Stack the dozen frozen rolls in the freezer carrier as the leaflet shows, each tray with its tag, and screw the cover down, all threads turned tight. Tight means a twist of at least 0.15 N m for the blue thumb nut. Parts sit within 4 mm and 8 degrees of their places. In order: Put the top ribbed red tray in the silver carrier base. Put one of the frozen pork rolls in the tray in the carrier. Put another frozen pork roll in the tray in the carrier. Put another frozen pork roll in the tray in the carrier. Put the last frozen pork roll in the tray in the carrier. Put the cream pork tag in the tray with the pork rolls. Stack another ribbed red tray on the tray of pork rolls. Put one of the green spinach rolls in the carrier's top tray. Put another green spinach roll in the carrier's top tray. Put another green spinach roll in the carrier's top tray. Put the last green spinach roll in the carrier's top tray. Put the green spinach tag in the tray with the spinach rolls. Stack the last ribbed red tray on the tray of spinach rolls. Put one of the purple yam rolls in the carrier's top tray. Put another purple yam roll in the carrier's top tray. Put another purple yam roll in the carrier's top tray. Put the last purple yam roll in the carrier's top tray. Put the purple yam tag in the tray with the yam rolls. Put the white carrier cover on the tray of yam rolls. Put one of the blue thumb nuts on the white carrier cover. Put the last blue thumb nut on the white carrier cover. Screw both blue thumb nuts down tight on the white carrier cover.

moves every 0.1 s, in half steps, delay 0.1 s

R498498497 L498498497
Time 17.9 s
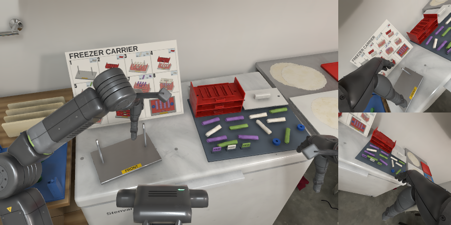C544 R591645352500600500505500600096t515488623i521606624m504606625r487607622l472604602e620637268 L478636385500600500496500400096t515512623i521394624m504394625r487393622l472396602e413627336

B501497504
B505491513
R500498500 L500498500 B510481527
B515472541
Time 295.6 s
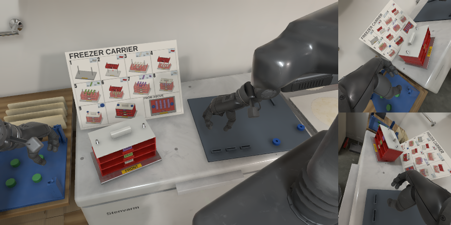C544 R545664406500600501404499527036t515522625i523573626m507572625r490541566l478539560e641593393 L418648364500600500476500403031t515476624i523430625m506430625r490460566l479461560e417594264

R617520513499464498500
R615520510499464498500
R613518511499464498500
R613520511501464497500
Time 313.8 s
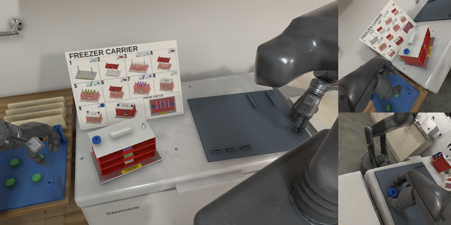C544 R629690430500600500432500427026t515526625i524567626m506568625r490540566l479539559e650605386 L418648364500600500476500403031t515476624i523430625m506430625r490460566l479461560e417593264

Ri500494500m500495500
Rt500499500i500499500m500495500
Rt500504499i499496499m500499499
Rt501511497i499494498m500497498r500500498l500500498
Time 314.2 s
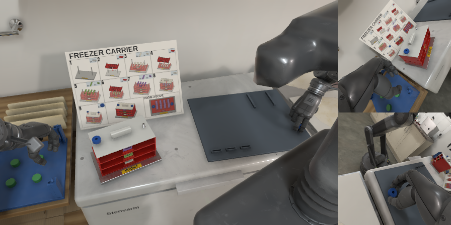C544 R629690430500600500432500427023t515526625i524564626m506564626r490540566l479539559e650605386 L418648364500600500476500403031t515476624i523430625m506430625r490460566l479461560e417593264

Rt501516496i499493498m500496498r500500497
Rl501500497
Ri499492498m500494498r500500497
Rr500500497l501501498
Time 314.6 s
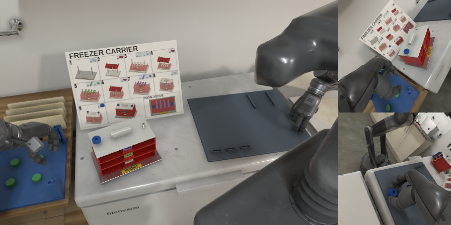C544 R629690430500600500432500427020t515529624i524563626m506564625r490540563l479539557e650605386 L418648364500600500476500403031t515476624i523430625m506430625r490460566l479461560e417593264

Rt502514496l500500498
Rr500500497l500500498
Rm500493497l500500498
R498482497t502515496i498491497r500501497l500501498
R493454497r500501497l500501498
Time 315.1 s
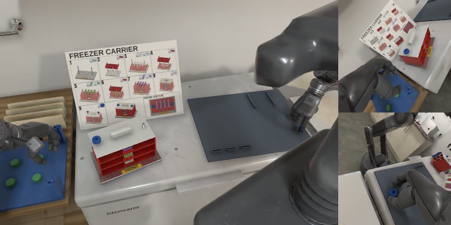C544 R629690430500600500432500427020t515529624i524563626m506564625r490540560l479540554e650605386 L418648364500600500476500403031t515476624i523430625m506430625r490460566l479461560e417593264

R472438494
R433442490
R400454483500498500500r500501499l500501499
R386462480
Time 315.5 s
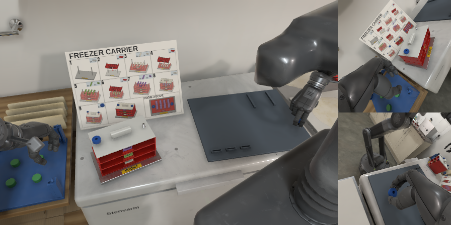C544 R624680429500600500432500427020t515529624i524563626m506564625r490541557l478541552e653602383 L418647364500600500476500403031t515476624i523430625m506430625r490460566l479461560e417593264

R383468480500498500500
R386472480t503515496r499501499
R387472482 L503490501500496500500t500498500i500499500l500500499
R384472481500498500500e468496531 L508474504500488500500t500493499i500502500m500503500r500500498l500500498
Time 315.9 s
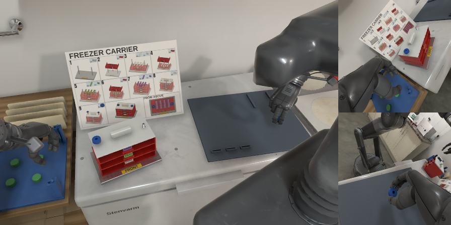C544 R601674426500600500433500426020t515529624i524563626m506564625r490542556l478542551e651602385 L418648364500600500476500403031t515476624i523430625m506430625r490460566l479461560e417593264

R386472480e463492534 L513466513500480500500t500498500i500499500m500501500r499500500l500500499
R386472480e457492536 L521474520500470500500t500493499i500503500m500503499r500500498l500500499
R388472481499498503500e450494541 L526488524500464500500t500504501i500500501m500499501r500500501l500500501
R386474480 L529494526500460500500m500499501e503476522
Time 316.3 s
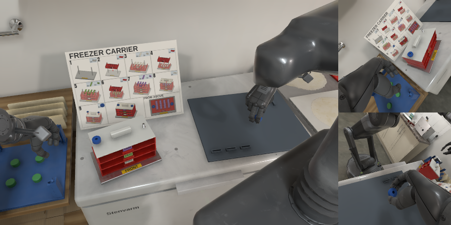C544 R578669422501600500434501425020t516529625i524563626m506564625r489542556l478542551e643601392 L420643366500600500489500401026t515472624i523431625m506431625r490460565l479461559e417591265

R387474482 L527502523500460500500
R384470481501498502500 L527498525500460500500
R387474479500498500500 L526504524500460500500t500502500i500499500m500499500
R387472479 L528502524500460500500
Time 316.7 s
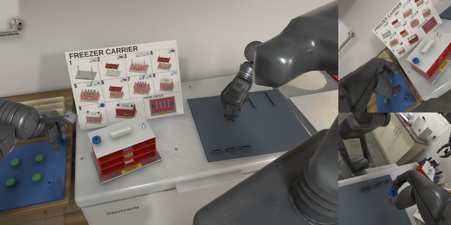C544 R555664419500600500435500424020t516529625i524563626m506564625r489542556l478542551e631599400 L425643372500600500516500401030t515475625i523431626m506431626r490460566l478461560e417587270

R387472479 L528502524500460500500
R387472482501498502500 L528502524500460500500
R388474481e410488524 L528502524500460500500
R387472479e402484520 L529502526501460502500e513486556
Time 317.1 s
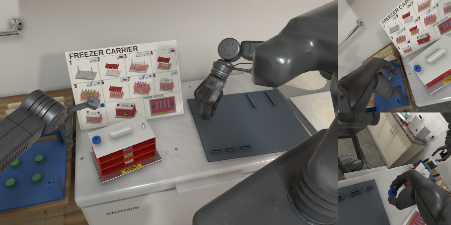C544 R533659415501600500435500424020t516529625i524563626m506564625r489542556l478542551e615598407 L431644377500600500542499409032t515477624i523430626m506430626r490460566l478461560e419585279

R387472479501498502500e399486515 L528502524501460502500e517486561
R386470480e395490508 L528500524500460500500e521484563
R388474481e393490502 L528504524500460500500
R387474479500498500500 L529506526500460500500
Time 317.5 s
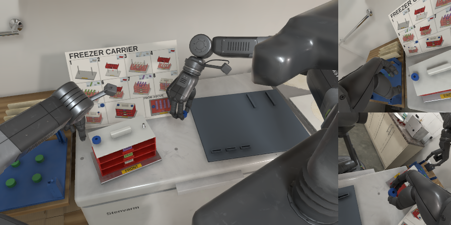C544 R510654412500600500437500423020t516529625i524563626m506564625r489542556l478542551e595596410 L436644382500600500565500424032t515477625i523430626m506430626r490460566l478461560e422582291

R387476479 L528508524500460500500
R387482479 L528512524500460500500
R407500483 L525526519500468500500
R442526488t501515495m499494498r500501500e435516481 L515544512500480500500
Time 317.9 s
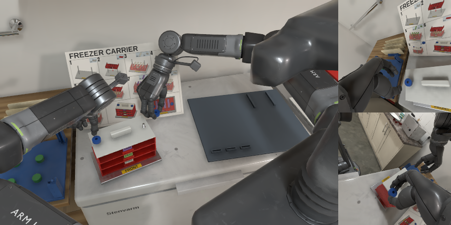C544 R487650408501600499437500422020t516529625i524563626m506564625r489542556l478542551e572595407 L441646387500600500583500445032t515477624i523430626m506430626r490460566l478461560e427582303

R478536496e470518491 L507544503
Re489510498 L504522499
R503506498501500502500
R504496499
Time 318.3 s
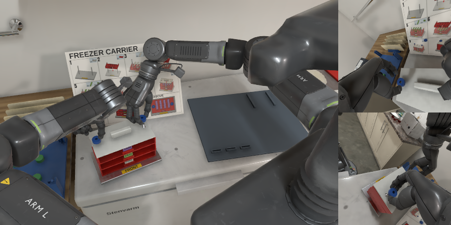C544 R479655407501600499437500422019t515529624i524563626m506564625r490543556l478542551e564598405 L443654389501600500588500452032t515477624i523430626m506430626r490460566l478461560e429586309

L502498499
hold
R502504499
R502508499
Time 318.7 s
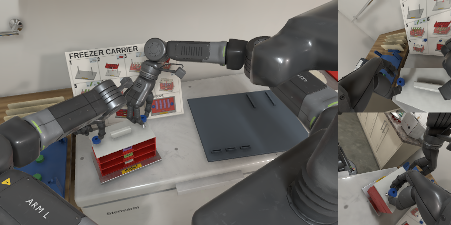C544 R479655407500600500437500422019t515529624i524563626m506564625r490543556l478542551e564598405 L443654389500600500588500452032t515477625i523430626m506430626r490460566l478461560e429586309

R504510499
R503508501
R503510501
R502510499
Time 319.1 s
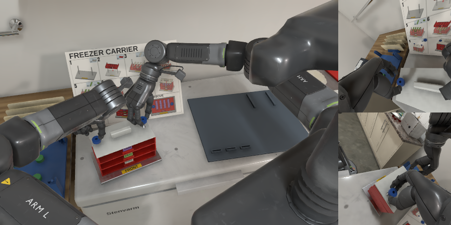C544 R479657407500600500437500422019t515529624i524563626m506564625r490543556l478542551e564599405 L443654389500600500588500452032t515477625i523430626m506430626r490460566l478461560e429586309

R503510498
R503510498
R503514498
R502496499
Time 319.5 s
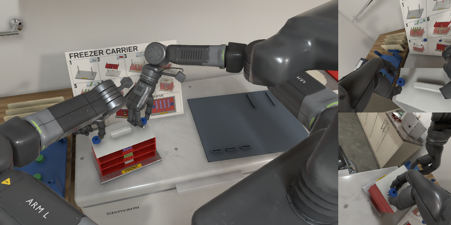C544 R479658407500600500437500422019t515529624i524562626m506564625r490543556l478542551e564600405 L443654389500600500588500452032t515477625i523430626m506430626r490460566l478461560e429586309

hold
hold
hold
hold
